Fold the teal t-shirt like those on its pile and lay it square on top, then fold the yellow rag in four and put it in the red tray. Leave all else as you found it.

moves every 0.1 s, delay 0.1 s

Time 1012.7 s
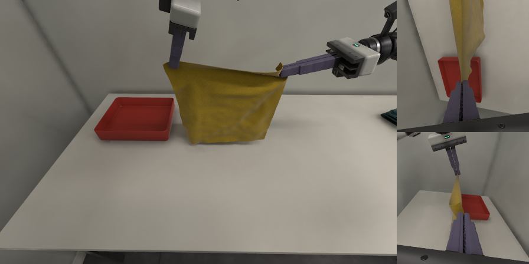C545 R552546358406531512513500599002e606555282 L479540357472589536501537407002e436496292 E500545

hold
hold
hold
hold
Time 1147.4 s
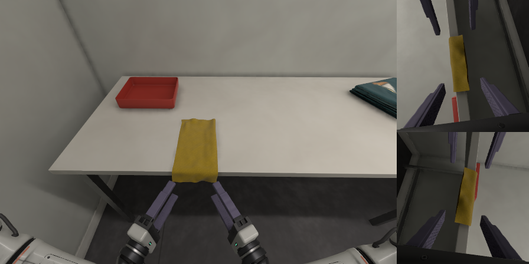C545 R509630311457505590500400505078e601587261 L474630312541505591500600494078e388581265 E500545

hold
hold
hold
hold
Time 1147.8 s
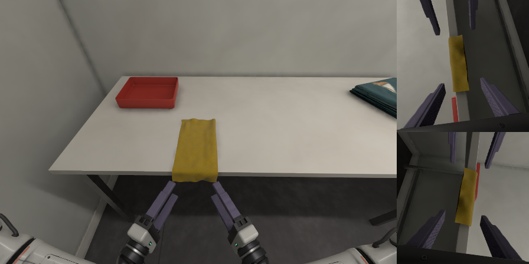C545 R509630311457505590500400505078e602587261 L474630312541505591500600494078e388581265 E500545

hold
hold
hold
hold
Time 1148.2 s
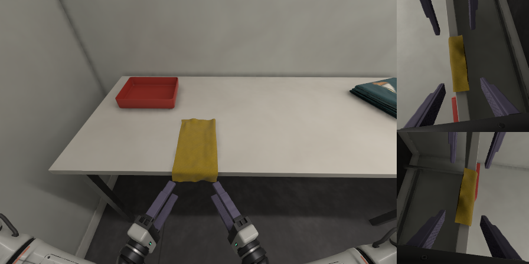C545 R509630311457505590500400505078e602587261 L474630312541505591500600494078e387581265 E500545

hold
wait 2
R498499506500500500495 L502499506500500500493
R497499513500500500490 L504499512500500500486
R497498519 L504498518
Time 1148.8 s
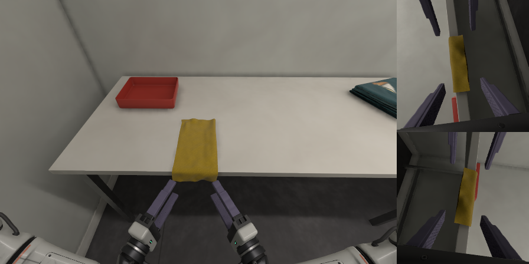C545 R509629314457505590500400505078e601587262 L475629315541505591500600494078e388581266 E500545

R497497522 L504498521
R498498523e497493512 L502498521e504494510
R499499522 L501500519
R500500519 L500500516
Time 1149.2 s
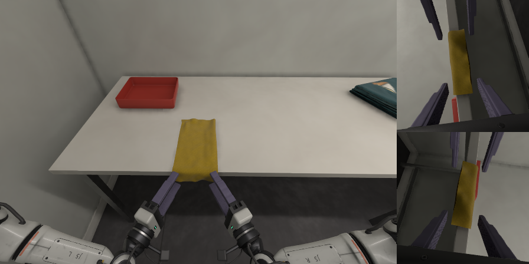C545 R508629324457505590500400505068e600585266 L476629323541505591500600494064e389579270 E500545

R500499514 L500499512
R500497507 L500496506
R500496502 L500494502
R500495499 L500493499
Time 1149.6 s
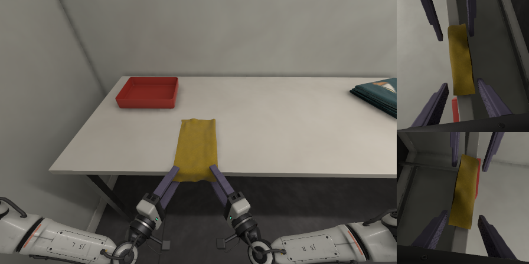C545 R508628327457505590500400505068e600584267 L476627327541505591500600494064e389578270 E500545

R500495497 L500493498
R500494493 L500493495
R500493490 L500494492
R501492489 L499494491
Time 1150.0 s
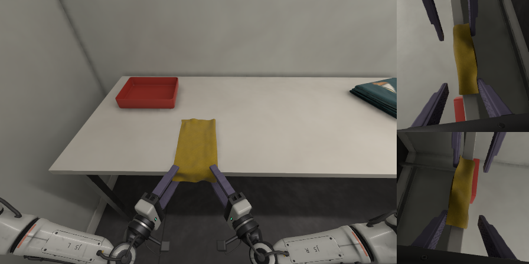C545 R508625325457505590500400505068e601583267 L476624325541505591500600494064e388577270 E500545

R500491489 L499493491
R499489490 L500491492
R500488492 L501489494
R501488494 L500489496
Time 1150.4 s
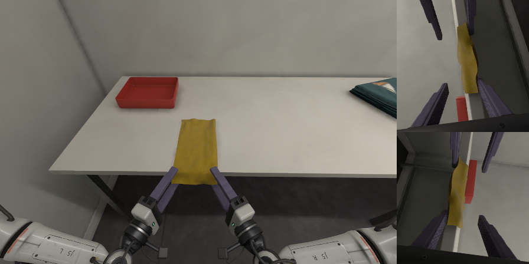C545 R508620320457505590499400506068e603582265 L476620321541506591500600494064e386576269 E500545

R500489496 L500490497
R499491498 L500492498
R500493499 L500493499
hold
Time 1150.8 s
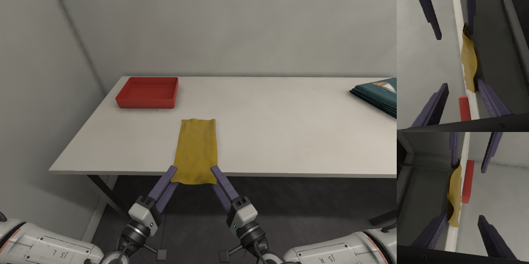C545 R508616319457505590500400505068e605581265 L476617320541506591500600494064e384574268 E500545

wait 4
R500500500500500500486 L500500500500500500487
R500501500 L500501500
hold
hold
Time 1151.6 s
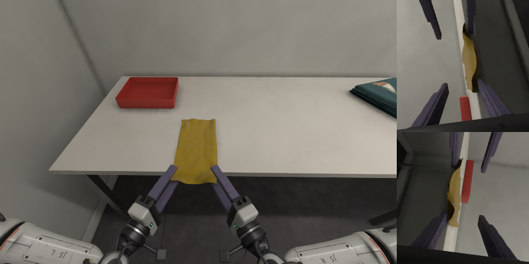C545 R508616319457505590500400505060e605581265 L476617320541505591500600494064e384574268 E500545

hold
hold
R500502500500500500485 L500501500500500500485
R500504501 L500504501
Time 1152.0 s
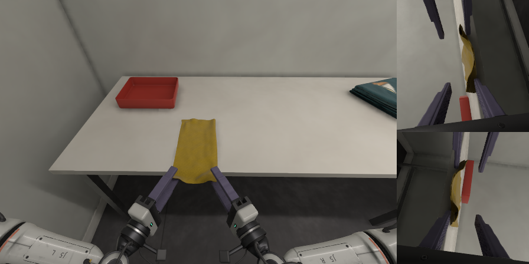C545 R508616319457505590500400505043e604581265 L476617320541505591500600494040e384574268 E500545

R500506501500500500485 L500506501500500500487
R500507500 L500507501e505502503
R500508500500500500487 L500508500500500500490
R500509501 L500508500500500500490
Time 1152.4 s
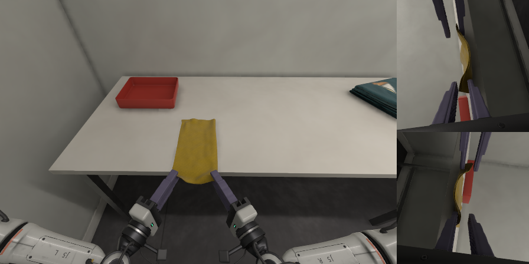C545 R508619319457505590500400505013e604583264 L476620321541505591500600494013e386576269 E500545

R499508501500500500490e496501503 L500508500500500500494
R500508500 L500507501500500500494
R500506500 L500506500500500500495
R500504500 L501504500
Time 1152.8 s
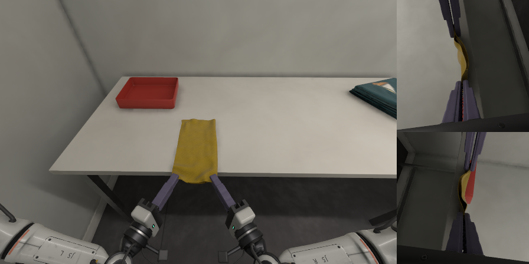C545 R508623320457505590500400505003e602584265 L476623321541505591500600495002e387577269 E500545

R500502500 L500502500
R500501500
hold
hold
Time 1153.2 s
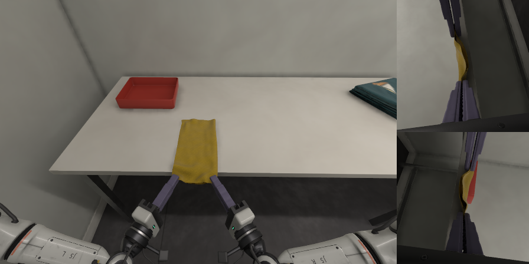C545 R508624320457505590500400505003e602584265 L476624321541505591500600495002e387577269 E500545

R500494501501500500500 L500495501501500500500
R500488501 L500489501
R500486501501500500500 L500486501501500500500
R500485502 L500485502
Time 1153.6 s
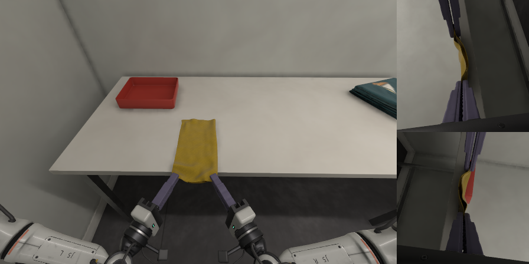C545 R508620320457504590500400504003e603583265 L476620321541504591500600496002e386576269 E500545

R500484503 L500484503
R500483503 L500482503
R500482503 L500481503
R500480503 L500481503
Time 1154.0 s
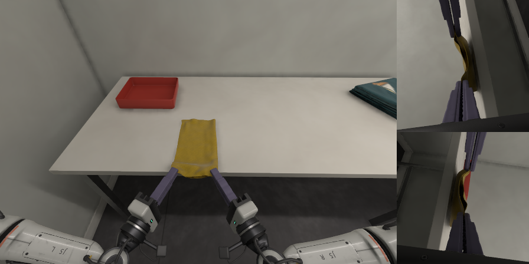C545 R508612321457504590500400504003e605580266 L476612322541504591500600496002e383572269 E500545

R500479504 L500480504e496490504
R500479505e505490506 L500479505
R500478506501499501500e504488506 L500478506501500500500
R500477507 L500476507
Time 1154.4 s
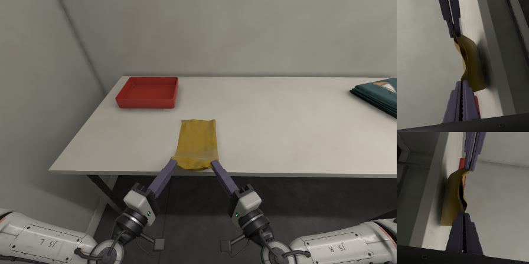C545 R508603323457503590500400503003e607575268 L476603324541503591500600496002e381567270 E500545

R499476508501499500500 L499476508
R499476509 L499476509501501500500
R500475510501500500500 L500475510
R499475510501499500500 L499475511501501500500
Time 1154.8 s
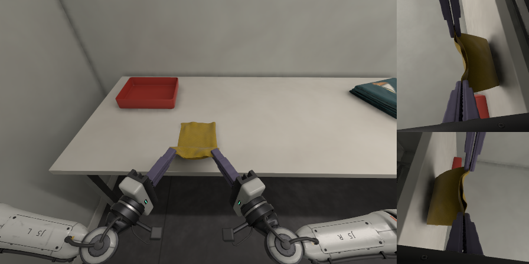C545 R507592327456502590500400502003e610570269 L476592328542502591500600497002e378561270 E500545

R499475511501499500500 L499475511
R499475512 L499475512501501500500
R498474513501499500500 L498475513501502500500
R498474513e501482510 L497475514
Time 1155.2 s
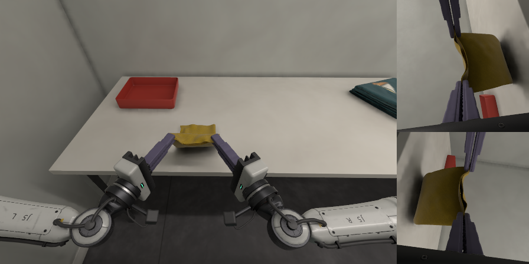C545 R507581332455501589500400501003e611565272 L475581333544501590500600499002e375554270 E500545

R497474513e499477515 L498474514501502500500e494480500
R497475514501500500500e496472518 L497474515501502500500
R497475515e495468518 L496475516
R496476515e495466517 L496476516500502500500
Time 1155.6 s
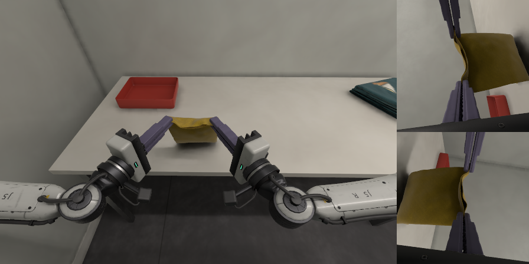C545 R505569339454500589500400500003e610553279 L474569341546501589500600499002e372546269 E500545

R495476515e494464516 L496476516
R495476515500500500500e492463514 L495476516500502500500
R494477516e493467511 L494477517501503500500
R493478516 L492478517
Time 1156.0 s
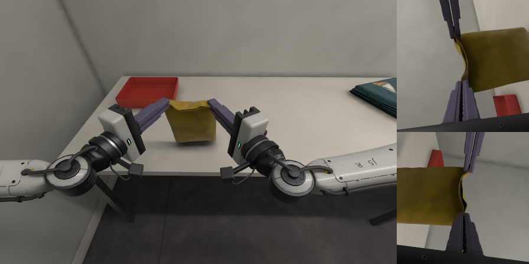C545 R503559345454500589500400500003e606537285 L472559347549500587500600500002e369539266 E500545

R492478515e490470508 L491478516500502500500
R491479514e488470508 L491478516500503500500
R491479514e488473506 L491480516500503500500
R491481513e487475505 L491481515500502500500
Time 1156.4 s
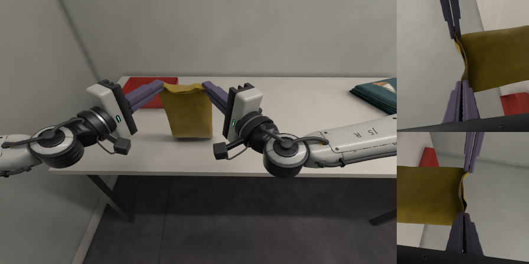C545 R499549353454500589500400500003e601526288 L467549355553500585500600500002e367534262 E500545

R490481512e489479504 L490481513500502500500
R490482510500501500500e489484504 L490482512500502500500
R490482510e486482504 L489483511500502500500
R489484509e485478503 L489484511500502500500
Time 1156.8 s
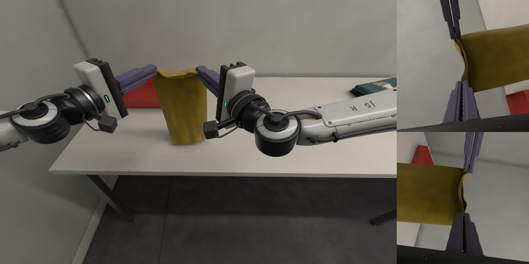C545 R495542357455500589500400500003e596517290 L463542360555500583500600499002e366530260 E500545

R489485508e487481502 L489484510500502500500e498491495
R489485508 L489485509500502500500e498492495
R489486507 L489487508500502500500e498491494
R489487506e487486501 L489488508500502500500e499493495
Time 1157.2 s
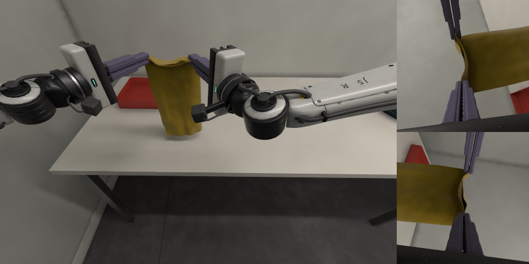C545 R490536360455500589500400500003e591511291 L458536364558500581500600499002e365527257 E500545

R489489505e484480499 L489488507e499496496
R489488505 L489489506500501500500e499499497
R491490505 L490491505500502500500e499500497
R492491504 L492492505
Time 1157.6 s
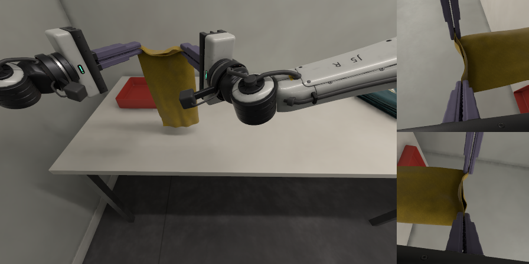C545 R485530363455500589500400500003e585504291 L453530367560501580500600499002e365526256 E500545

R495495502 L495495503
hold
hold
hold
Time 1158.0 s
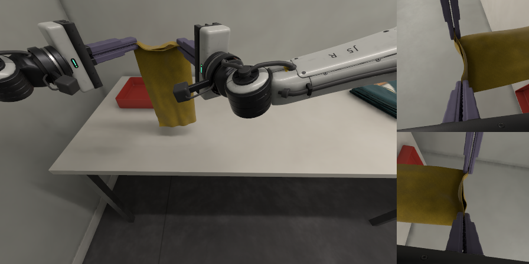C545 R484529363455500589500400500003e584503291 L452530367560501580500600499002e364526255 E500545

hold
hold
hold
hold
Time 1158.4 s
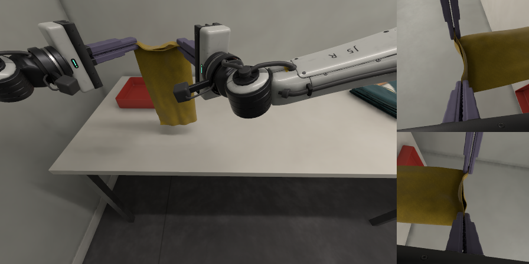C545 R484529363455500589500400500003e584503291 L452530367560501580500600499002e364526255 E500545

hold
hold
hold
hold
